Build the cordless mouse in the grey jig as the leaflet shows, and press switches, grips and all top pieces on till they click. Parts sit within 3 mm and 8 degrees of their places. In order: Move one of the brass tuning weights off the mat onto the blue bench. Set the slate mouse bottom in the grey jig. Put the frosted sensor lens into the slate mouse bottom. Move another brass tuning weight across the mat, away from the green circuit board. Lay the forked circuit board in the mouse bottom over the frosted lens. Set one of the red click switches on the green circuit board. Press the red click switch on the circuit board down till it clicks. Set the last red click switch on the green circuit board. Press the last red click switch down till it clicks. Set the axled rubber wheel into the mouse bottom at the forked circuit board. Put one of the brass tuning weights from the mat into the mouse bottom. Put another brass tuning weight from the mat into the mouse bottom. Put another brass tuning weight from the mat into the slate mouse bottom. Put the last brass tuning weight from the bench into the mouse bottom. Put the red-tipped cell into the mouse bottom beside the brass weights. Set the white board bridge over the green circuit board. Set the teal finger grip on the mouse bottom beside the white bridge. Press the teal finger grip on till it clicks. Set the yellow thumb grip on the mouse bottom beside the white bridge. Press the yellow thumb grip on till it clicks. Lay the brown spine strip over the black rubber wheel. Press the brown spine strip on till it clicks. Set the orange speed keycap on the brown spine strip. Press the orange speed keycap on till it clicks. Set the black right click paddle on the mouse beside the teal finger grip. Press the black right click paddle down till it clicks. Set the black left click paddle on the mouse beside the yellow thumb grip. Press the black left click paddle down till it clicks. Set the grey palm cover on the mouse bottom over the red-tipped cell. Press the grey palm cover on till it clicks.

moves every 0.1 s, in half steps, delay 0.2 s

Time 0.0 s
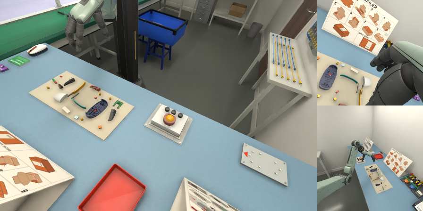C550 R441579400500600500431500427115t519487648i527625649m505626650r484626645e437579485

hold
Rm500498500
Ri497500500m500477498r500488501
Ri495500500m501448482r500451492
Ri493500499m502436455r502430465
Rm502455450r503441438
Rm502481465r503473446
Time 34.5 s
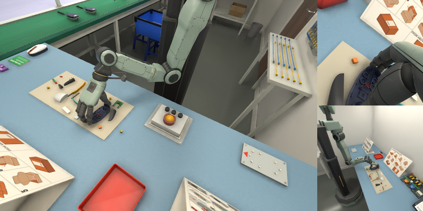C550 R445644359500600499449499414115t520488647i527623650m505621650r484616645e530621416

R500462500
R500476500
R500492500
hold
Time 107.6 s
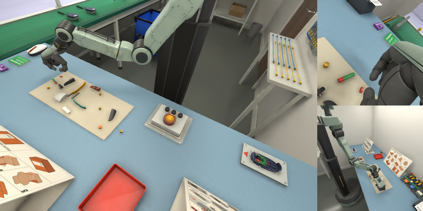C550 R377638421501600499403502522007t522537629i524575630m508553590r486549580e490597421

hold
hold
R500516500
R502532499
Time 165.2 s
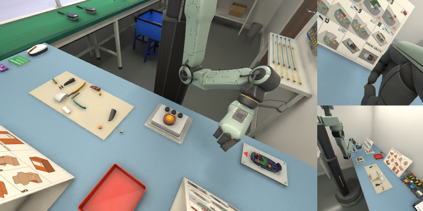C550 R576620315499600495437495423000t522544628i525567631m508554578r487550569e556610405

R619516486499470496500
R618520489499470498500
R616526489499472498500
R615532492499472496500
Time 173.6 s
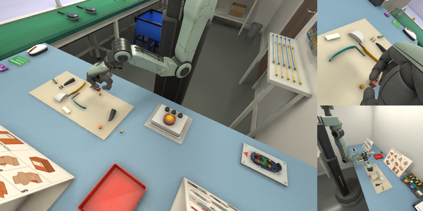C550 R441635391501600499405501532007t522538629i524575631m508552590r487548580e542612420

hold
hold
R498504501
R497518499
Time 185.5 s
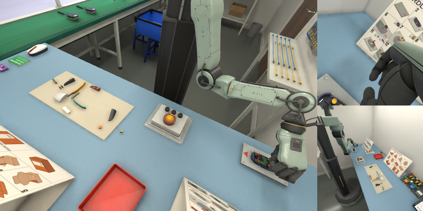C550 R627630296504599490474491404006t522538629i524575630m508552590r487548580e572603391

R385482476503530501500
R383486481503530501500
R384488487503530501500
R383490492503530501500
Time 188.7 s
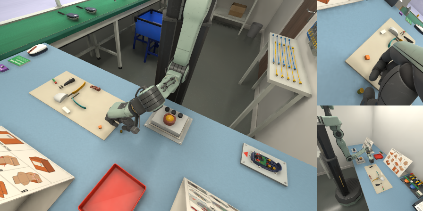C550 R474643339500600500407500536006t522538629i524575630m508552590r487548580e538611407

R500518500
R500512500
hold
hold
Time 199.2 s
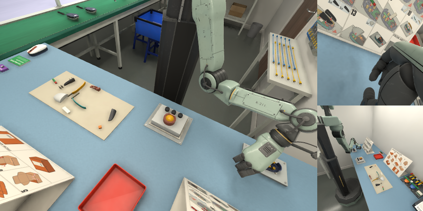C550 R596636299500599510418506443007t522538629i524575631m508553590r487549580e574600382

R385498496506498498500
R382500501504498499500
R384500504502498499500
R383498507502498499500
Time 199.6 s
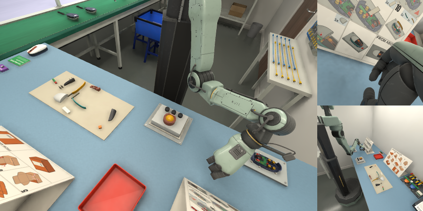C550 R570636297502599515419511442007t522538629i524575631m508553590r487549580e561604385

R384498511502498499500
R383500513502498499500
R384500517
R385498519500498500500
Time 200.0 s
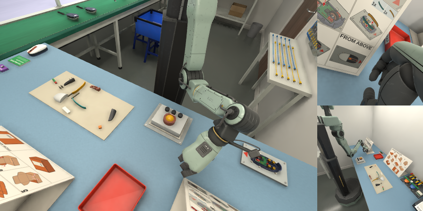C550 R544636299504599517421513440007t522538629i524575631m508553590r487549580e551607389

R386500523
R385500525499498503500
R387500529499496503500
R388498533
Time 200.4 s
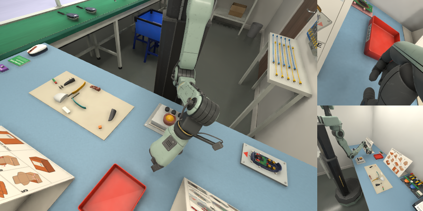C550 R518636303505598517422514439007t522538629i524575631m508553590r487549580e543608394

R390500536
R390500538499498503500
R391500540497498503500
R393500544497498503500
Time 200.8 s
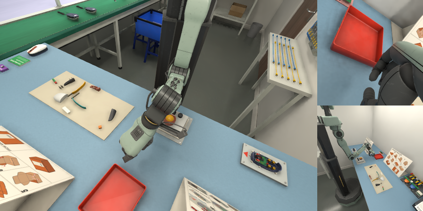C550 R493636311504599517423514438007t522538629i524575631m508553590r487549580e537609398

R394500548498498505500
R395498549
R396500553498500505500
R400500556498498507500
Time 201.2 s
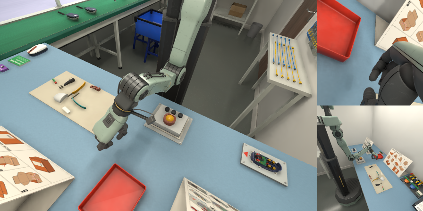C550 R469636321502599515424511436007t522538629i524575631m508553590r487549580e531609401

R400500558498498507500
R401498560498500507500
R402500564498500507500
R406500567499500509500
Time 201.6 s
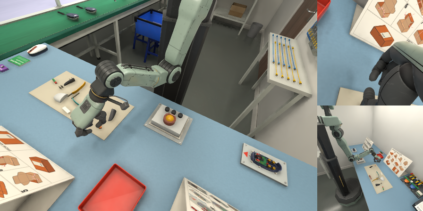C550 R449636331499599513425508435007t522538629i524575631m508553590r487549580e525609403

R408500568499500509500
R410500572499500509500
R411500575499500509500
R414500576502500510500
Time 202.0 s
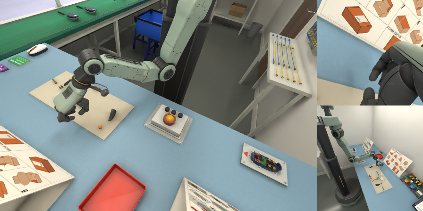C550 R427636346494599512424504435007t522538629i524575631m508553590r487549580e518607405

R417500579502500510500
R420502582502500510500
R423500584502502510500
R426500587502502510500
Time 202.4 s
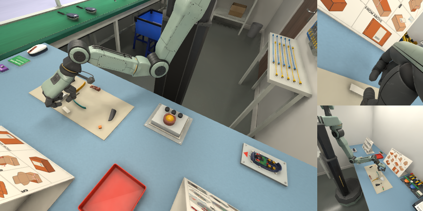C550 R405636365487598512425499434007t522538629i524575631m508553590r487549580e510605409

R427500588502502512500
R430502591504502511500
R436502594504504511500
R439502597505504513500
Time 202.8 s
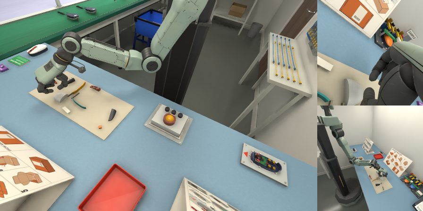C550 R388636385480597514424494435007t522538629i524575631m508553590r487549580e502603414

R442504593506504510500
R456504575505504509500
R473504551505504507500
R488502524
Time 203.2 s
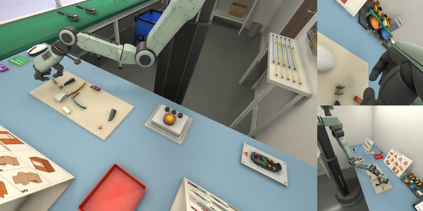C550 R374637406474595518423491437007t522538629i524575631m508553590r487549580e495599420

R496498506
hold
hold
R502502499
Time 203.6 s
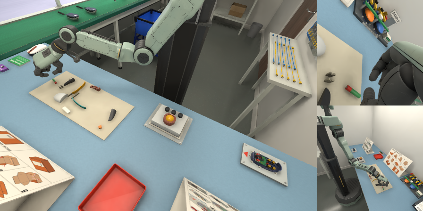C550 R371637411472594520422490438007t522538629i524575631m508553590r487549580e493598422

R502510499e502510499
R502520499e502522499
R500526500e502528499
R500520500e500522500
hold
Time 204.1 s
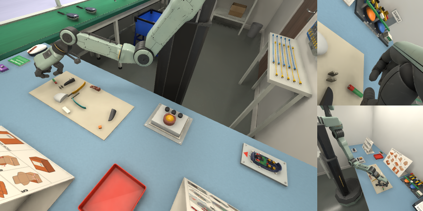C550 R371640411472594520422490438007t522538629i524575631m508553590r487549580e493601422

R500500500
hold
hold
R501518497
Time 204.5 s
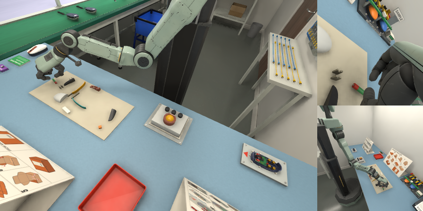C550 R371642411472594520422490438007t522538629i524575631m508553590r487549580e493603422

R501532497
R501534497
R500524500
R502518499
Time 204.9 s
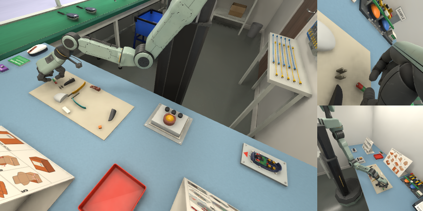C550 R371645410472594520422490438007t522538629i524575631m508553590r487549580e494604422

R502512499
R500506500
hold
hold
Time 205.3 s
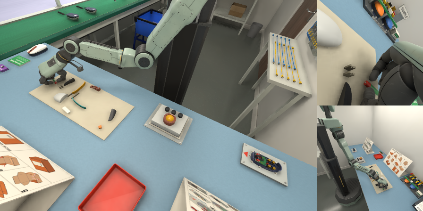C550 R371650410472594520422490438007t522538629i524575631m508553590r487549580e494604422

Rt501503500i500498500
R500502500t500506500i500494500
hold
Ri501494499
Rt501502500i501494499
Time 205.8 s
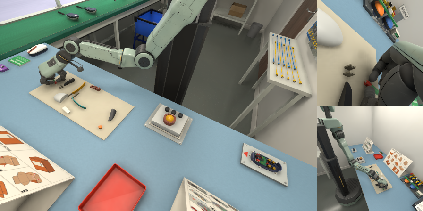C550 R371650410472594520422490438001t522541629i524571631m508553590r487549580e494604422

Rt501497500
Rt500500499i500499499
Rt500503498i500497498m500500497r500500498
Rt501507497i501495497m500499496r500500496
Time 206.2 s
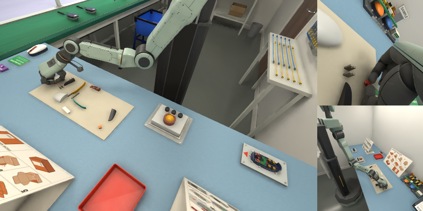C550 R371650410472594520422490438000t522543629i525567631m508552590r487549580e494604422

hold
Rm500500496r500500496
R500498500t500504499i500496499m500500496r500500497
R500494500t500503499i500497499m500500496r500500497
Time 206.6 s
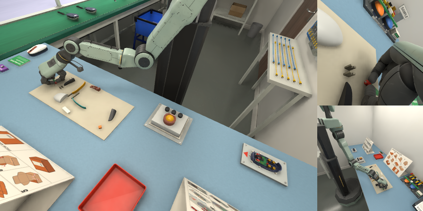C550 R371650410472594520422490438000t522543628i525567630m508552586r487549576e494604422

R500486500m500500496r500501497
R500476500r500501497
R500466500m500501498r500501498
R500462500
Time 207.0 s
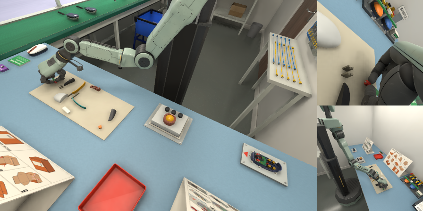C550 R371648410472594520422490438000t522543628i524567631m508552580r487549572e494604422

R500476500
R500492500
hold
hold
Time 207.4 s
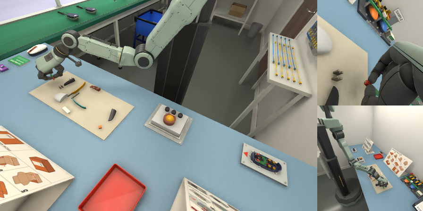C550 R371642410472594520422490438000t522543628i524567631m508553579r487550570e493603422

R510478492
R522458479500496500500
R545450457500492500500r500501500
R570452438501488497500t501504498i501496497m500501499r500501499
R585460431502484495500t501505498i501495497m500501498r500501498
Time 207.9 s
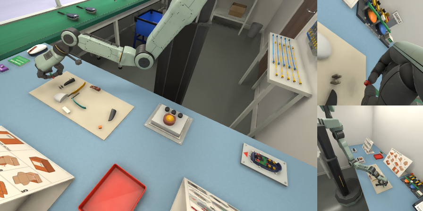C550 R373639409471594520423489438000t522543628i524567631m508553579r487550570e495604421

R588468427500480496500m500501497
R588474427500478496500t501506497i501494497r500501498
R591480430500478496500t501507497i501493496
R592484432500476496500
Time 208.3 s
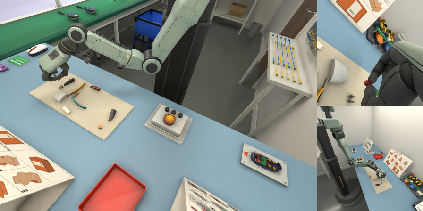C550 R391628393470594517431491428000t522543628i525567631m508554577r487551569e504609417

R594486431500474496500t501508497
R594486433500474496500
R597488434500474496500
R598490436500472496500
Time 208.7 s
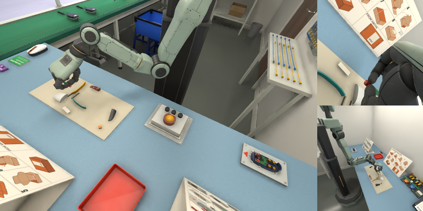C550 R411624378469594512445493417000t522543629i525567631m508554576r487552567e515613415

R598492438500470496500
R599492440500468496500
R600494442500468494500
R599494445500468494500
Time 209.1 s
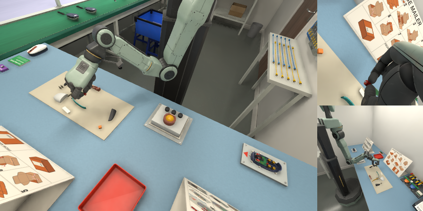C550 R432621364469595507463495407000t522543629i524567631m508554576r487552567e524615415

R600496444500468496500
R601496446500468496500
R603496449500466496500
R603496451500464496500
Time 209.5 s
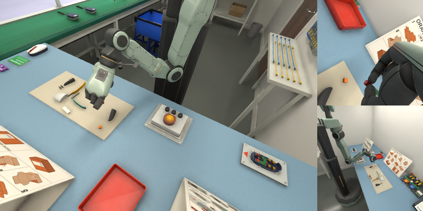C550 R455620352470595501486496401000t522543629i524567631m508554576r487552567e532616415

R603498451500464494500
R604498453500462494500
R603500456500462496500
R604500458500462496500
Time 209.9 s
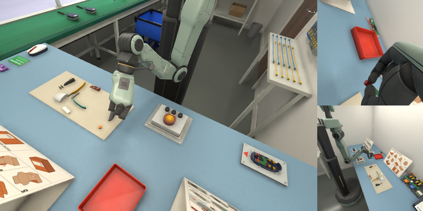C550 R475619342472596495508497400000t522543629i524567631m508554576r487552567e537617416

R604500459500462494500
R607500461500460494500
R605500461500460496500
R606500463502460495500
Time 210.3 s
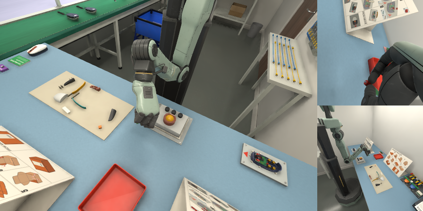C550 R501619331478597488539498408000t522543629i524567631m508554576r487552567e539617416

R605502466502458495500
R605504466500458494500
R605502468502456493500
R606502469502456495500
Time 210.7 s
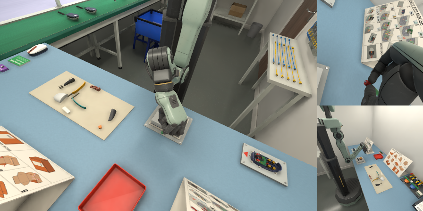C550 R524619324484597484565498424000t522543629i524567631m508554576r487552567e540617412

R606504469502456495500
R606506474502456495500
R606504474502454495500
R606506476502452495500
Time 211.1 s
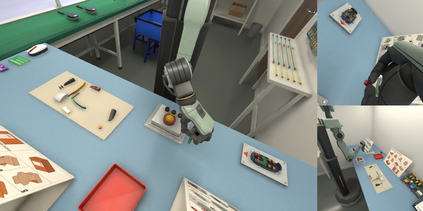C550 R548620317492598482586498449000t522543629i524567631m508554576r487552567e540616404

R605506477502454495500
R605508478502454495500
R606508480502452495500
R604508481502450495500
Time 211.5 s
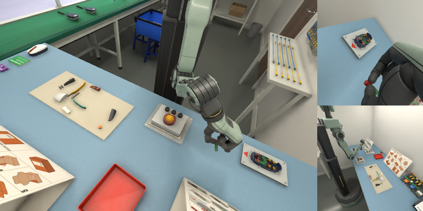C550 R571621312500599483598497481000t522543629i524567631m508554576r487552567e543613393

R605510483503450497500
R606512485503450497500
R604514485505450496500
R602514486503450497500
